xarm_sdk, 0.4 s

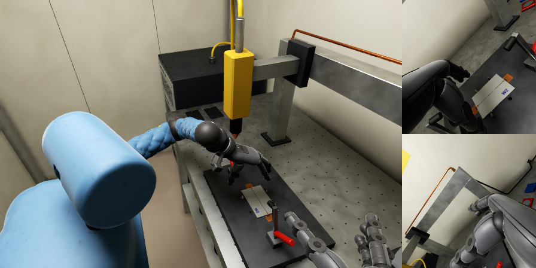R 475 -186 319, 38 92 -6, 92 -38 -12, 96, tips 17 -13 122, 29 106 123, 6 107 125, -18 107 121. L 526 130 94, 12 2 -99, -97 20 -11, 96, tips 17 13 122, 29 -105 124, 6 -107 125, -18 -107 121. Camera 233 -327 645, 24 78 -58, 94 -33 -5
right.set_servo_cartesian([474.6, -185.9, 319.2, -114.7, -82.4, 2.3])
right.set_gripper_position(850)
right.move_thumb(16.8, -12.7, 121.9)
right.move_index(29.1, 106.0, 123.5)
right.move_middle(5.6, 107.0, 124.6)
right.move_ring(-18.0, 106.8, 121.1)
left.set_servo_cartesian([525.7, 130.2, 94.5, -173.7, 2.7, -101.5])
left.set_gripper_position(850)
left.move_thumb(16.7, 13.0, 121.6)
left.move_index(29.0, -105.1, 123.8)
left.move_middle(5.6, -107.2, 124.8)
left.move_ring(-18.0, -107.3, 120.6)

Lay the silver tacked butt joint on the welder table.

right.set_servo_cartesian([474.1, -186.2, 319.3, -114.9, -82.5, 2.5])
left.set_servo_cartesian([537.6, 103.6, 80.2, -178.9, 0.1, -92.0])
left.move_thumb(16.9, 13.2, 121.7)
left.move_index(29.6, -106.1, 123.4)
left.move_ring(-17.6, -107.4, 120.5)
